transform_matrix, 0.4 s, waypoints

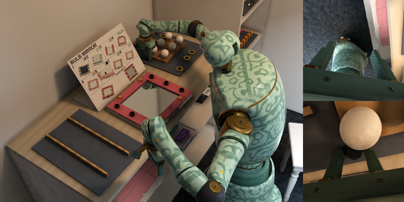R 533 -569 806, 0 1 -100, -84 54 0, 40. L 425 314 930, 1 0 -100, 49 -87 1, 72. Base. Camera 335 1131 2029, 8 -73 -68, -100 -6 -5
right matrix: -0.536 -0.844 0.002 0.533 -0.844 0.536 0.009 -0.569 -0.009 0.003 -1.000 0.806; gripper: 0.040
left matrix: 0.872 0.489 0.013 0.425 0.490 -0.872 -0.004 0.314 0.010 0.010 -1.000 0.930; gripper: 0.072
base: 0.000 0.000 0.000

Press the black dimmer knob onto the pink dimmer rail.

right matrix: -0.536 -0.844 0.003 0.533 -0.844 0.536 0.009 -0.569 -0.010 0.002 -1.000 0.803
left matrix: 0.872 0.490 0.013 0.425 0.490 -0.872 -0.004 0.315 0.010 0.010 -1.000 0.929
